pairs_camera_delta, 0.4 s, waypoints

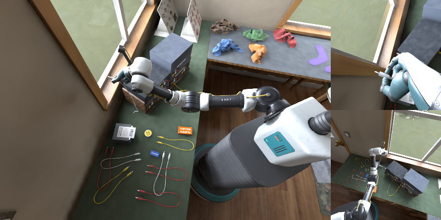R -259 -145 755, -83 46 33, 4 -53 85, 1, tips 17 35 106, 18 57 108, 7 45 64, -10 43 56, -22 42 51. Base. Camera 1054, 3 -48 -88

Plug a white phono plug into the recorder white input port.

position x=+1 y=-48 z=-92 rotation rx=-7.4 ry=-25.4 rz=+6.9 grip=-1 thumb thumb_x=+1 thumb_y=+4 thumb_z=-2 index index_x=+1 index_y=-5 index_z=-2 middle middle_x=+0 middle_y=+0 middle_z=+0 ring ring_x=+0 ring_y=+0 ring_z=+0 little little_x=+1 little_y=-1 little_z=+0 | base forward=+0 left=+0 turn_left=+0.0
